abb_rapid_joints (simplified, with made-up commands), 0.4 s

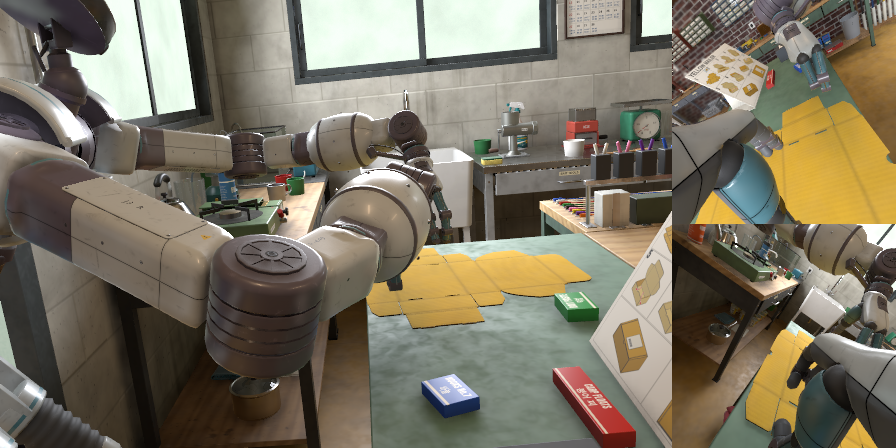R joints 93 44 -71 106 92 -54 -28, 678 -16 897, 2 14 -99, 17 98 14, 28, tips 24 25 134, 25 92 135, 8 54 93. L joints 101 42 -69 77 106 -73 -58, 823 187 933, 1 -2 -100, -7 100 -2, 119, tips 21 13 152, 30 -130 154, 6 -130 154. Torso joints 420. Base. Camera 393 -1097 1280, 16 96 -23, 98 -19 -9
T_ROB_R: MoveAbsJ [92.7,44.0,-71.0,105.6,92.5,-53.9,-28.3], v10, fine, tool0;
T_ROB_R: g_MoveTo 27.7;
T_ROB_R: Set_thumb [23.8,24.8,133.5];
T_ROB_R: Set_index [24.7,91.6,135.1];
T_ROB_R: Set_middle [8.2,54.3,93.1];
T_ROB_L: MoveAbsJ [101.0,42.1,-68.9,76.7,106.5,-73.1,-57.7], v10, fine, tool0;
T_ROB_L: g_MoveTo 119.0;
T_ROB_L: Set_thumb [21.4,13.5,151.9];
T_ROB_L: Set_index [29.9,-129.6,153.6];
T_ROB_L: Set_middle [5.7,-130.1,154.5];
Set_torso [420.0];
Set_base [0.0,0.0,0.0];

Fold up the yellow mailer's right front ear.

T_ROB_R: MoveAbsJ [92.6,44.1,-70.8,105.5,92.8,-53.9,-28.6], v80, fine, tool0;
T_ROB_R: g_MoveTo 27.6;
T_ROB_R: Set_thumb [23.8,24.6,133.5];
T_ROB_R: Set_index [24.7,91.2,135.1];
T_ROB_R: Set_middle [8.2,54.3,93.2];
T_ROB_L: MoveAbsJ [101.1,41.9,-69.0,76.7,106.4,-73.1,-57.5], v80, fine, tool0;
Set_base [-5.9,18.2,0.6];
